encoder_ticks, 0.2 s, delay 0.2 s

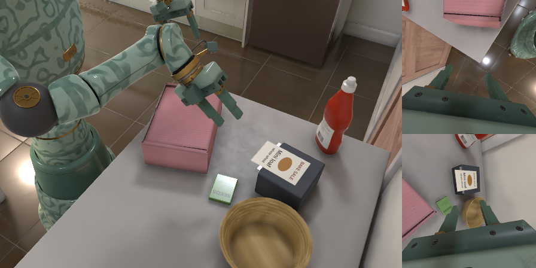R joints 66 23 -78 90 51 -95 16, 598 -117 211, 70 -12 -71, 70 -13 71, 49. L joints 60 56 -80 129 75 -98 13, 392 217 172, 36 0 -93, -93 1 -36, 75. Torso joints 489. Base. Camera 690 -681 781, -18 65 -74, 96 27 0
2798,2311,1165,3073,2632,962,2236,49,2735,2686,1133,3520,2906,937,2199,75,489,0,0,2048

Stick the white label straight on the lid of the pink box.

2798,2311,1165,3073,2632,961,2236,49,2735,2686,1133,3520,2906,937,2199,75,489,30,95,1974
